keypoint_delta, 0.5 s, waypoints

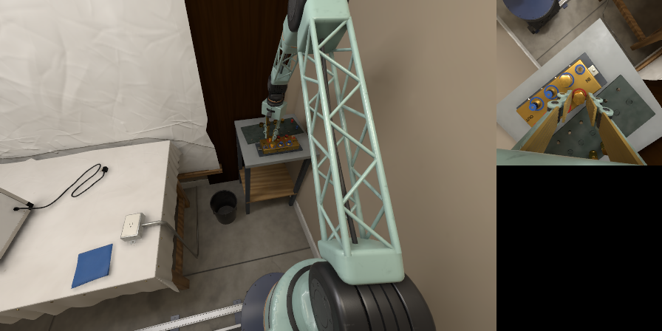R 146 770 896, 0 100 0, -82 0 57, 38. Camera 859, 0 77 64, 100 0 0

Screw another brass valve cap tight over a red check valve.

R501499500508501544490501454
